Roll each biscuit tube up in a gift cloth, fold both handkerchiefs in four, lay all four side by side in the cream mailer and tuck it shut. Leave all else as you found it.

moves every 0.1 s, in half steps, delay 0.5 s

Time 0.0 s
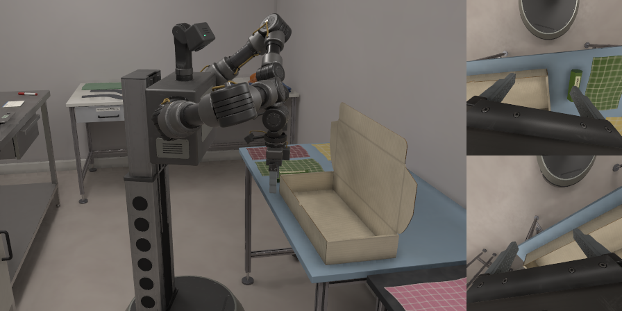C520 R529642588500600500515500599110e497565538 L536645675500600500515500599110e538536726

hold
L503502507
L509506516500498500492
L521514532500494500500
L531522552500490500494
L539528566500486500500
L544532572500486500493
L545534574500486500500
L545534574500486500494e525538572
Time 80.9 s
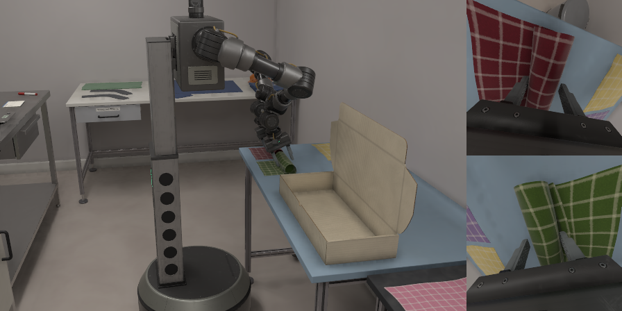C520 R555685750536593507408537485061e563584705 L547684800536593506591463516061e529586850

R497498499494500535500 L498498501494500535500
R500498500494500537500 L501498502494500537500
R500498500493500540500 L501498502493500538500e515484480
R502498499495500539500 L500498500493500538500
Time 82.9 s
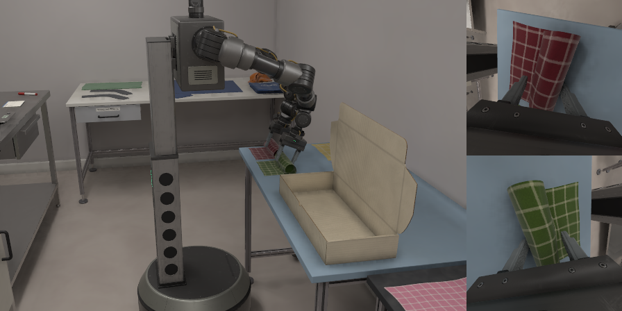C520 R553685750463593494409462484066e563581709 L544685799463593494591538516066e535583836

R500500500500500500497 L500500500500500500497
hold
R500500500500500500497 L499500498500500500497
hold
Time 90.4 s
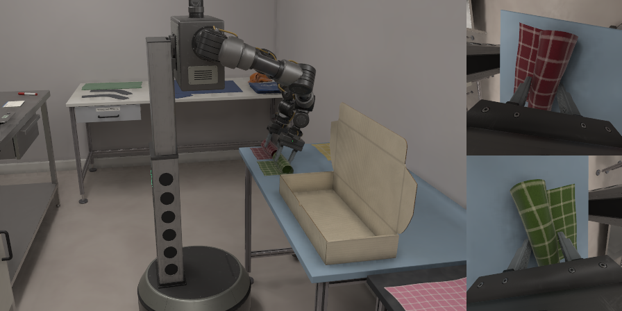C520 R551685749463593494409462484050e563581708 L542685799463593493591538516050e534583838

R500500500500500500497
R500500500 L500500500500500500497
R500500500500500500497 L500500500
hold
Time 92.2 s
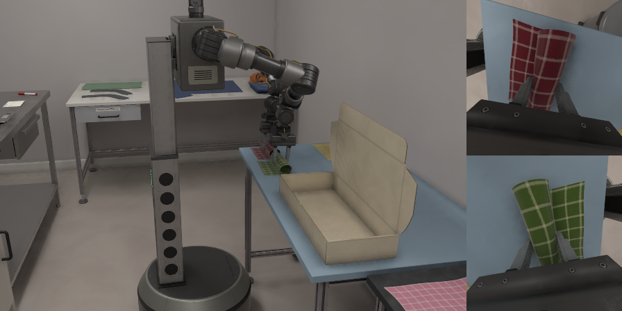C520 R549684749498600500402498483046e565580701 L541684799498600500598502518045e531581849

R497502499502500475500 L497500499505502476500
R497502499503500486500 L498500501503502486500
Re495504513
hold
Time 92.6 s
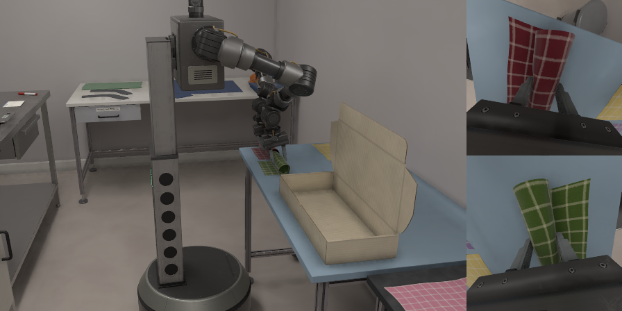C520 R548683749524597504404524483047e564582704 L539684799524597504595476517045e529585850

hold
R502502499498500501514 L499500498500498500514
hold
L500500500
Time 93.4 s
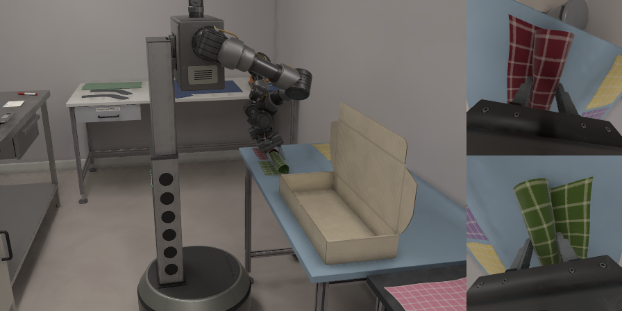C520 R547684749540592507410540484058e561587710 L539684798540592507590460517046e528589848

R497500499500500509510 L497500499499500507511
R496500500497500519519 L496500500496500517521
R497500499496500526500 L496500500496500526500
R496500500496500530500 L497502499496500530500
R497500499493500534500e516476476 L498500501494500535500e511474506
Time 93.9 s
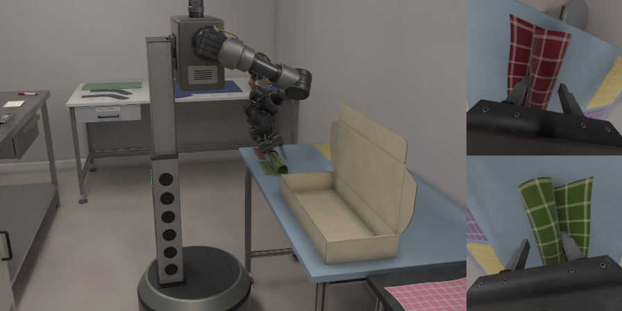C520 R547684749540592507410540484061e561587710 L539684798540592507590460517059e528589848

R498498501494500537500 L498498501493500538500
R500498500493500540500 L500496500493500538500
R500498500493500540500 L500498500493500540500
R502498499493500540500 L502500499493500540500
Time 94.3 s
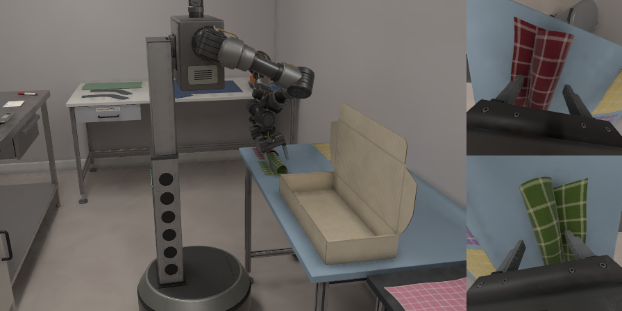C520 R547684749527596505405528483080e562584706 L538684798528596505594472517080e528587849

R502500499494500537497 L502500499493500538497
R500502500494500535500 L500502500492500536500
R498504501495500533500 L497502499493500534500
R498504501495500528497 L497504499495500528497
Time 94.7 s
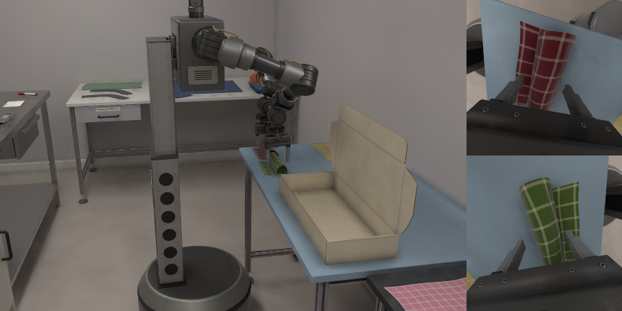C520 R546684749502600500402502483080e565581702 L538684798502600501598498518080e530583850

R498504501497500523500 L497504499497500523500
R498502501497500514497 L500502500497500514497
R497502499
R497500499500500500497 L498500501500500500497
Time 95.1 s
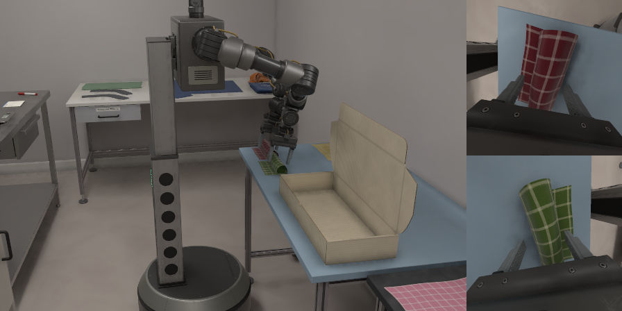C520 R547684749473596496405473483077e565581703 L538684798473596495595527517077e532582845

hold
hold
hold
R497500499
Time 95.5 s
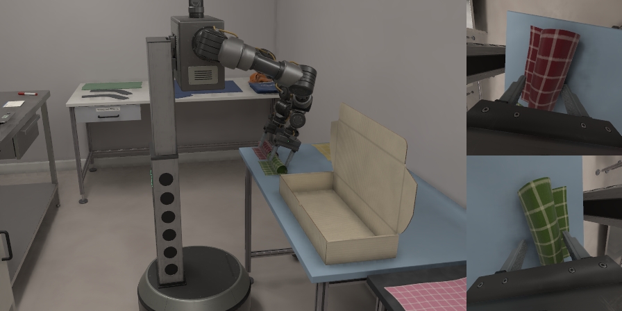C520 R547685749462593494409462484071e564582706 L538685798462592493591538516071e533583841

R493500499
R490500498498500501497
R490500498
R493500499500500500500e501496502
hold
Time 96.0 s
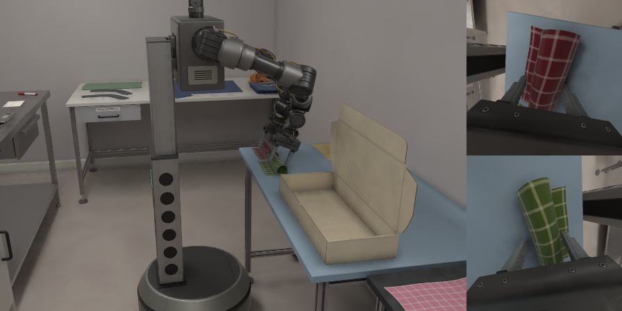C520 R546685749463593494409462484068e564582705 L538685798463593493591538516068e533583841

hold
hold
hold
hold
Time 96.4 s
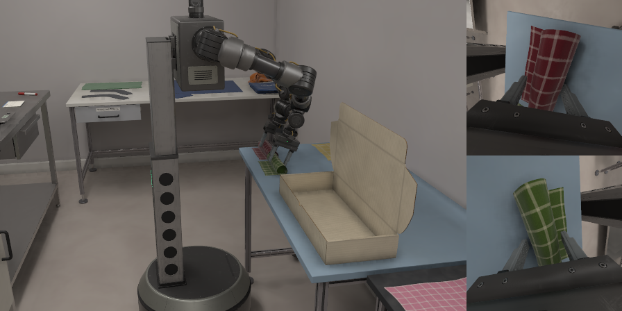C520 R545685748463593494409462484065e564582705 L538685798463593493591538516068e533583841

hold
R500500500500500500497 L500500500500500500497
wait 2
R500500500500500500497 L499500498500500500497
hold
R498500501500500500497 L500500500500500500497
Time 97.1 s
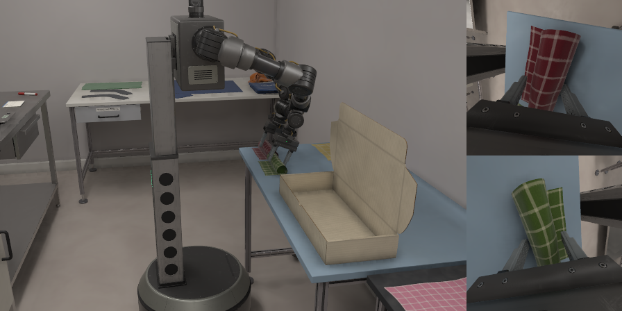C520 R544685748463593494409462484065e564582705 L538685798463593493591538516068e533583841

hold
L500500500500500500497
R500500500500500500497
L500500500500500500497
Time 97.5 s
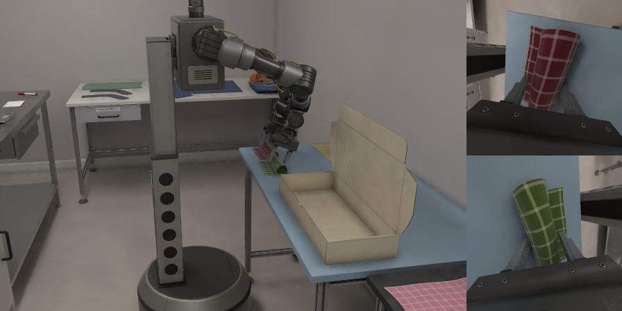C520 R545685748463593494409462484059e564582705 L538685798463593493591538516062e533583841

R500500500500500500497
L500498500500500500497
R500500500500500500497
L500500500500500500497
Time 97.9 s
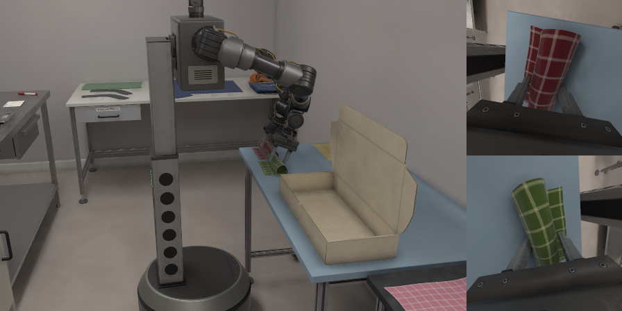C520 R544685749463593494409462484053e564582705 L538685798463593493591538516056e533583841

R499498498500500500497
L497500499500500500497
R500500500500500500497
L500500500500500500497
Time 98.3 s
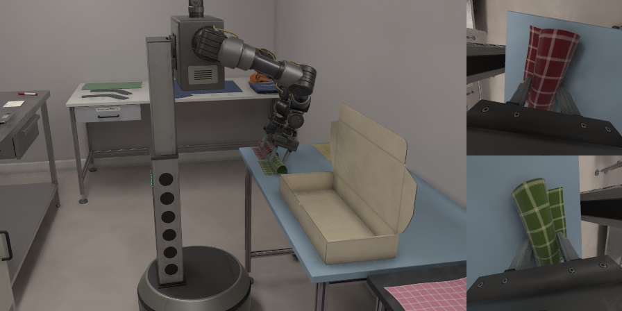C520 R544685749463593494409462484047e564582705 L538685798463593493591538516050e533583841

R500500500500500500497
L500500500500500500497
hold
hold
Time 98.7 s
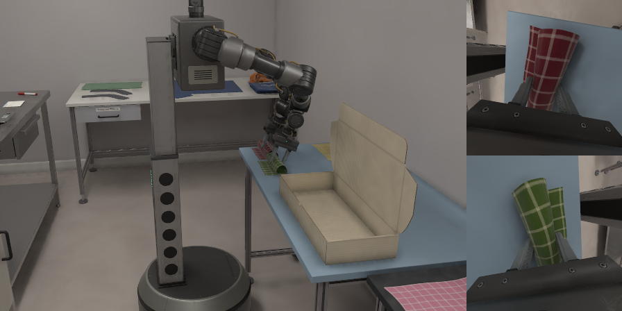C520 R544685748463593494409462484045e564582705 L538685798463593494591538516046e533583841

R498498501502500490500 L498498501502500490500
R496494500503500481500 L497496499503500481500
R496494500504500474500 L496494500504500474500
R496494500504500470500 L494494501505500472500
R495496498505500467500 L494496501507500466500e493492529
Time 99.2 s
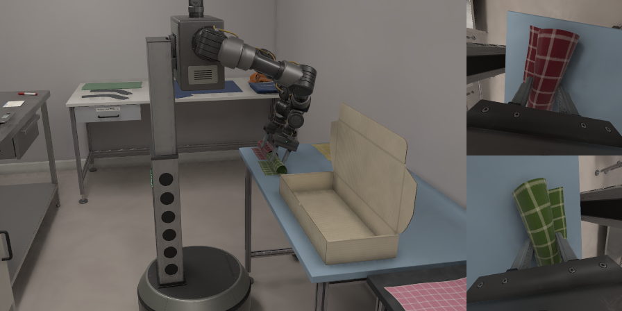C520 R544685748463593494409462484045e564582705 L538685798463593493591538516046e533583841

R495496498506500465500 L496498500506500463497
R493498499507500462500 L495498498507500460500
R494498501507500460500e496506515 L495498498507500460500
R493500499507500460500 L493500499507500462500
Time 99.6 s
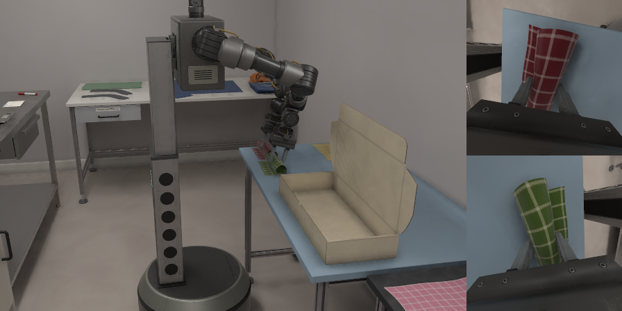C520 R544684748476597496405475483045e565581702 L537684798475597496595525517046e532583845

R493500499507500462500 L494502501506500463500
R493502499506500465500 L493502499506500465500
R495502498505500467500 L496502500507500466500
R496502500505500472500e479520548 L497502497505500472500
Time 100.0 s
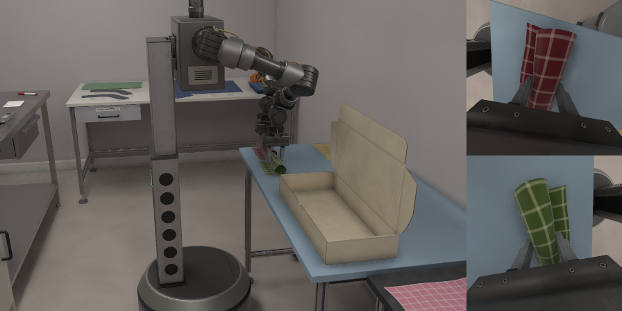C520 R543684748501600500401501483045e565581701 L536684798502600500598498518046e530582850

R497502499503500477500 L497502499503500477500
R500500500501500487500 L497502499503500486500e500510485
R500500500499500494500 L500500500
hold
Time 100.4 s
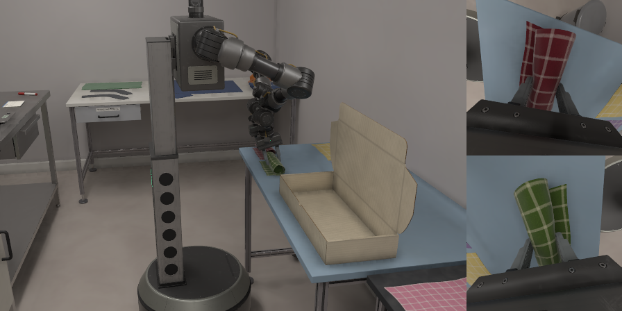C520 R542684748527596505405527484046e562585706 L535683798527596504595473517047e529586850

hold
hold
R500500500500500500514 L500500500500500500514
hold
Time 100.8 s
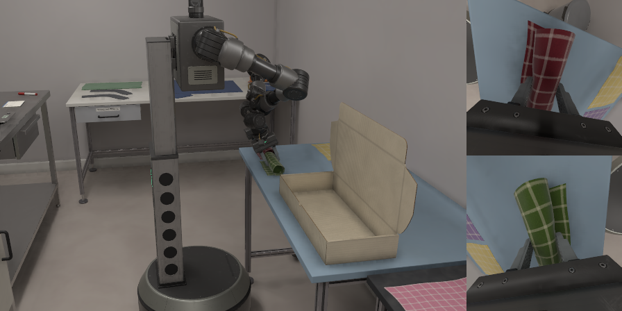C520 R541684748539592507410540484046e559588714 L534684798540591506590460517047e528590847

hold
hold
hold
hold
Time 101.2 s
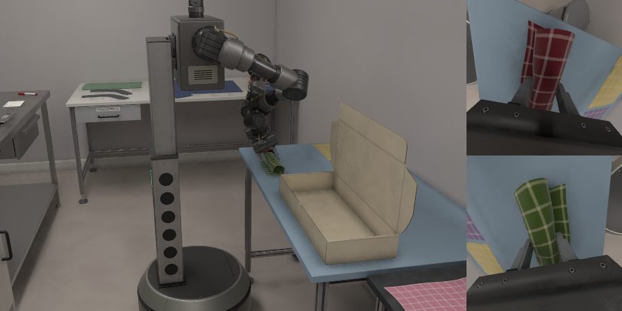C520 R541684748540591507410541484046e558588714 L534684798540591507590460517047e528590846

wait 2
R497500499498500510510 L496500500500500509510
R495502498497500519521 L493500499497500519519
R493500499496500526500 L494500501496500526500
R493500499496500530500 L494502501494500531500
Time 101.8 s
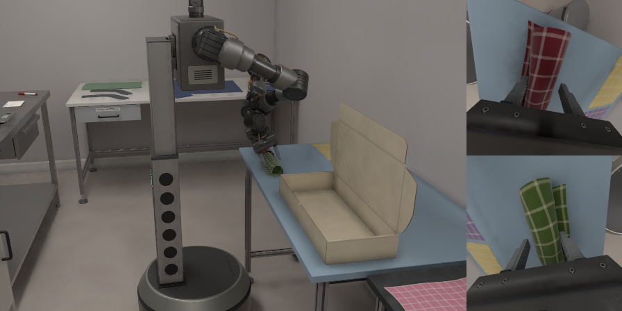C520 R541684748540591507410541484060e558588714 L534684798540591507590460517061e528590846

R496498502494500535500 L497500499493500534500
R498498501494500537500 L499498498492500536500
R500498500495500539500 L500498500493500538500
R502498499493500540500 L500498500493500540500
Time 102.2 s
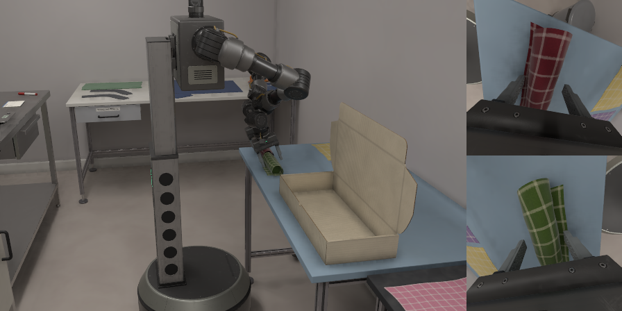C520 R540684747530595505406531484081e561586710 L533684798530595505594470517080e529588848

R503498501493500540500 L500498500493500540500
R500500500493500538497 L500498500493500538497e513488484
R499502498494500535500 L500502500494500535500
R498504501495500533500 L500504500495500533500
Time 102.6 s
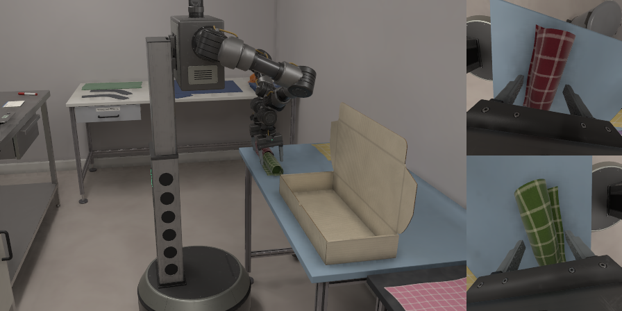C520 R539684748505600501402505483081e564582702 L533684798506600501598494518080e529584851

R498504501496500530497 L497504499495500528497
R498504501497500523500 L497504499495500524500
R498502501497500514497 L497502499497500514497
hold
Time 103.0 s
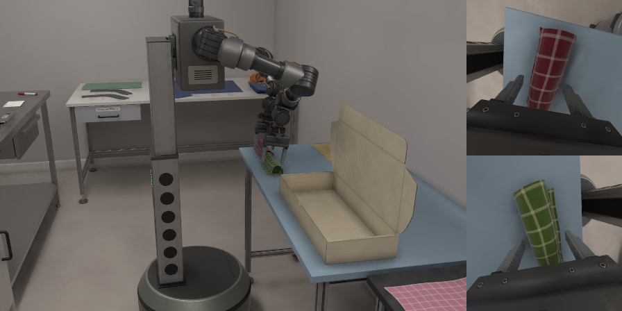C520 R540684748482598497403482483081e565581701 L533684798482598497597518517080e531583849

R499500498500500500497 L500500500500500500497
R499500498
hold
R500500500500500500497 L500500500500500500497
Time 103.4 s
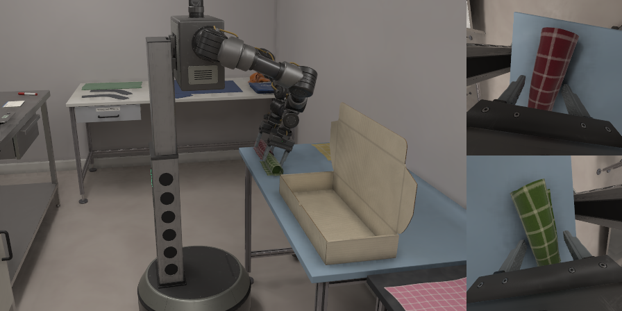C520 R540684748464593494408463484071e564583703 L533685797464593494592537516070e532583844

hold
R500500500500500500497 L498500501500500500497
R500500500
R500500500500500500497 L499500498500500500497
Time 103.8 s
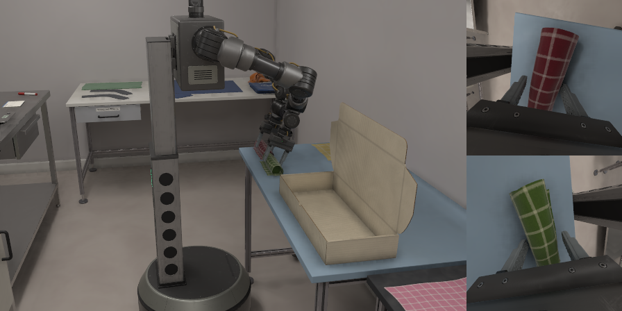C520 R539685748463593494409462484068e564583703 L533685797463593494591538516068e532584843

hold
R500500500500500500497
hold
R500500500500500500497 L500500500500500500497
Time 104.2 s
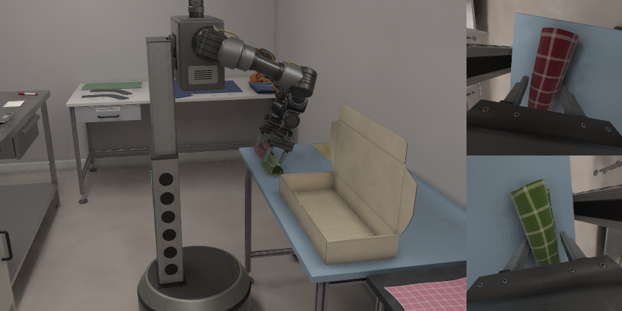C520 R539685748463593494409462484062e564583703 L533685798463593494591538516062e532584843

hold
R500500500500500500497 L498498501500500500497
hold
R500500500500500500497 L500500500500500500497
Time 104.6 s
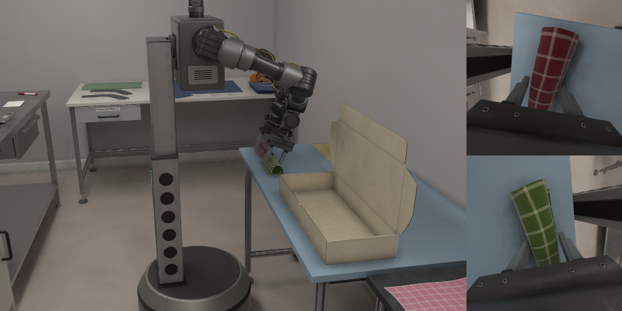C520 R540685748463593494409462484056e564583703 L533685797463593494591538516059e532584843

hold
R500500500500500500497 L500500500500500500497
hold
R500500500500500500497 L500500500500500500497
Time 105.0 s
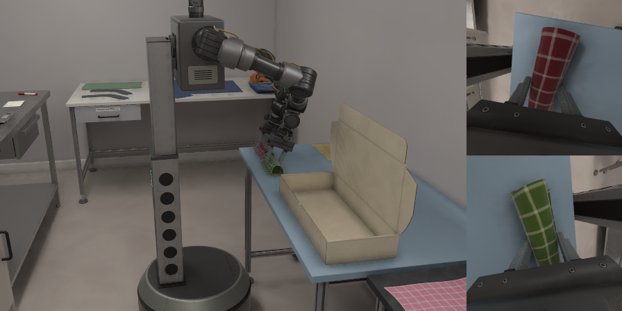C520 R540685748463593494409462484050e564583703 L533685797463593494591538516053e532584843

L500500500
R500500500500500500497 L500500500500500500497
hold
L500500500500500500497
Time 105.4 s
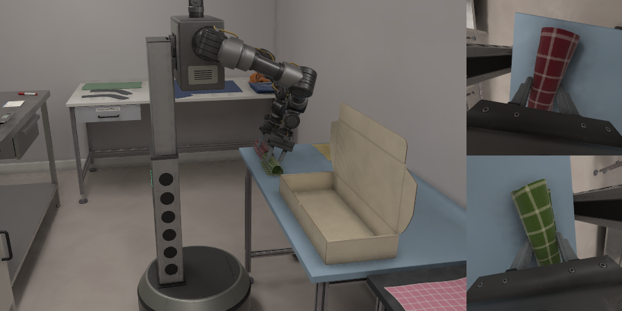C520 R540685748462593494409462484047e563583703 L533685797463593494591538516047e532584843

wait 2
R498496501500500491500 L498498501500500491500
R497494499503500481500e507488491 L497496499504500483500
R496494500504500474497 L498494501506500473500
R495496498504500470497 L496494500506500469500
R495496498505500467497 L496496500505500467497
R496496500506500465500 L496498500506500465497
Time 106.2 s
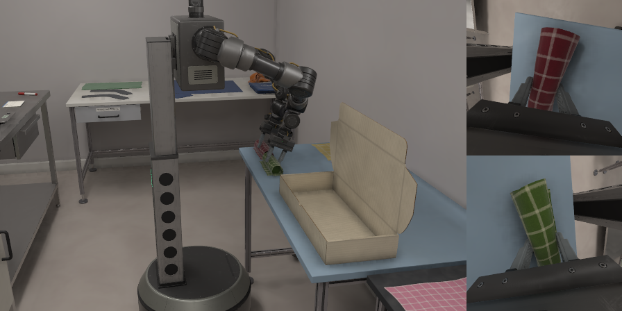C520 R540685748463593494409462484046e563583703 L533685797463593494591537516046e532584843

R496498500507500462500 L496500500506500463500
R495500498507500462500 L493500499507500462500
R495500498506500463500 L493500499507500462500e499512492
R496502500506500463500 L495502498507500462500
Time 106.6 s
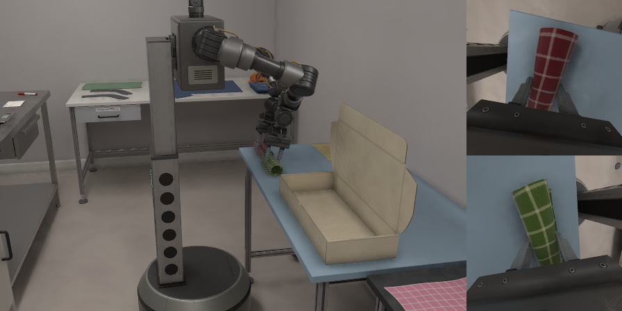C520 R539684748481598497403480483046e564581701 L532684798481598497597519517046e531583848

R496502500506500465500e482518549 L497502499506500465500
R497502499505500467500 L498502501505500467500
R498502501503500472500 L497502499505500472500
R498502501503500477500 L498502501504500479500
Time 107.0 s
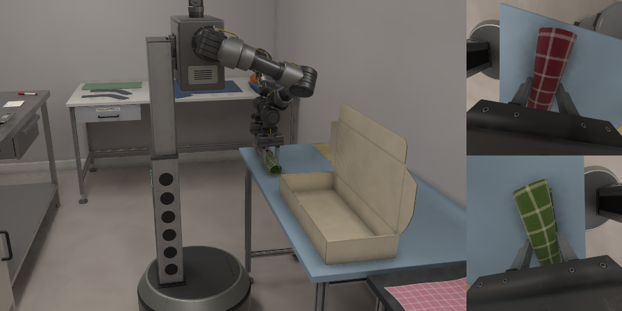C520 R538683747510599502402510483047e563583703 L531683797510599502598490518046e529585850

R500502500503500486500 L500504500503500488500
hold
hold
hold
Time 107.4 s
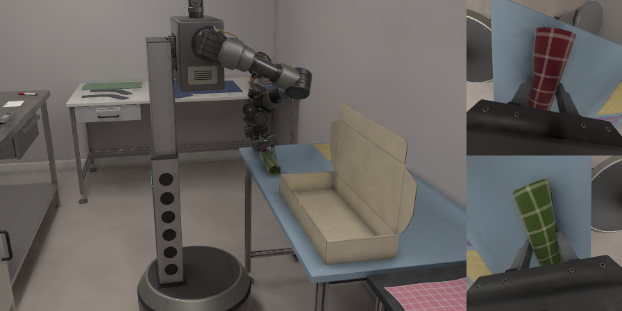C520 R537683747530595505406531484047e561586710 L530683797531595505593469517047e529588847

hold
R500502500500500500516 L503502501500500500516
hold
hold
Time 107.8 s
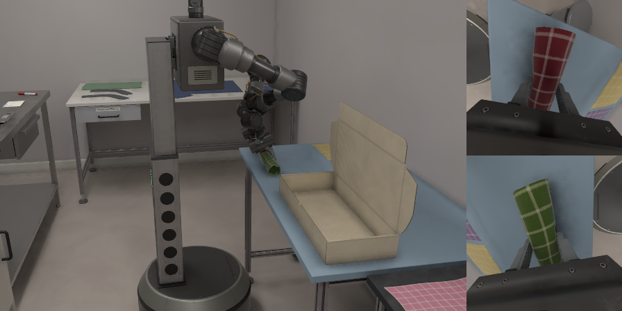C520 R537683747538592507409539484047e558589716 L530683797538592506591461517047e528591844

L500502500
hold
hold
hold
hold
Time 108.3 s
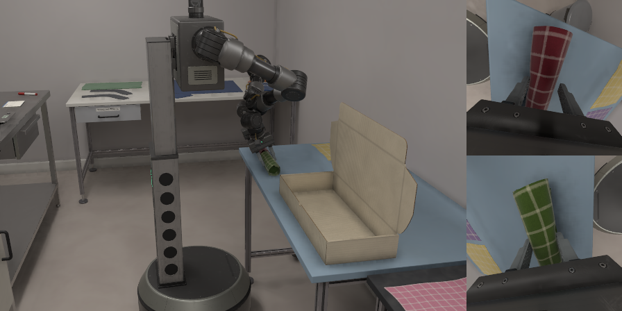C520 R537684747538592507409539484054e558589716 L530684797539592506591461517063e528592844

R497496499498500505505 L498496501499500507505
R495492498497500512511 L494490501497500514511
R490480498495500524500 L491478500497500523500
R490468498496500530500 L490468498495500528497
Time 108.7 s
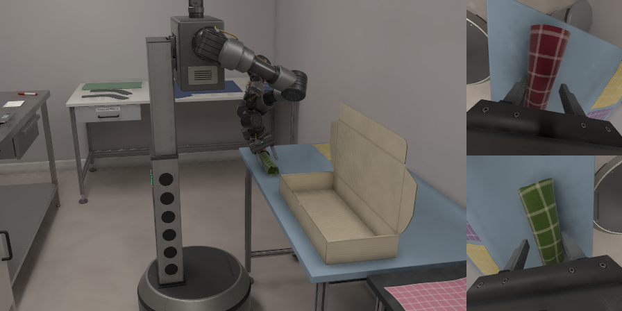C520 R537684747538592507409539484063e558589716 L530684797538592506591461517063e528592844

R501450502496500530497 L501452502494500531500e517440525
R517440504495500528500 L511442510495502528497
R536434508495500524500 L529434522495502524497
R552438508497502519497 L541436530497502519497
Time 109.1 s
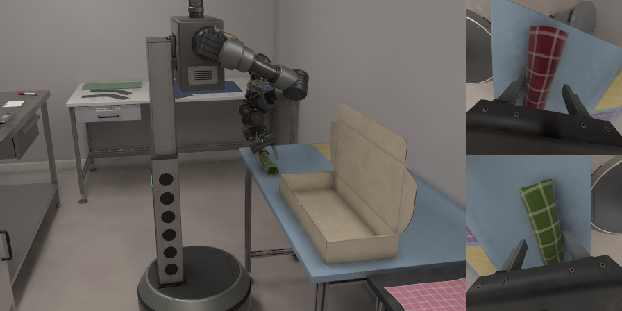C520 R536683747533594505407533484074e559588715 L529682797532594506593467517074e529590845

R550448509499502513500e520442472 L542446527498500512500
R535462506500500509497 L530464520499500507497
R519480503500500504500 L516480511500500504500
R507492501501500502497 L507492506499500503497
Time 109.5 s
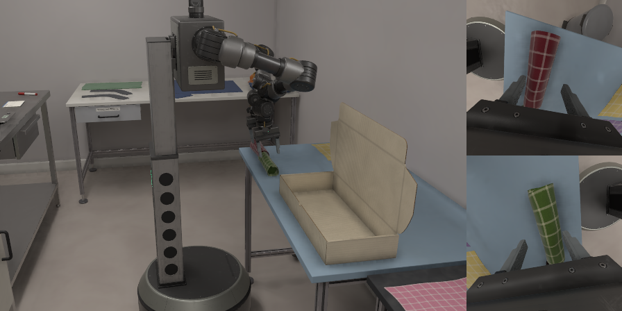C520 R538673747513599502402514483071e565578707 L530673798513599502598486517070e532579850

R502500499500500500500 L501498502500500500500
R500500500 L500500500
hold
hold
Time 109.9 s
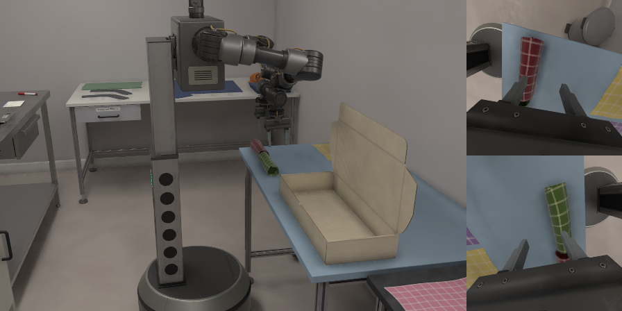C520 R546663749505600501401505484065e569566701 L538663803505600501598495517065e532568858

hold
R500498500500500500497e503502501 L500498500500500500497e503500501
Re503504501 Le504502500
Re504506500 Le505506502
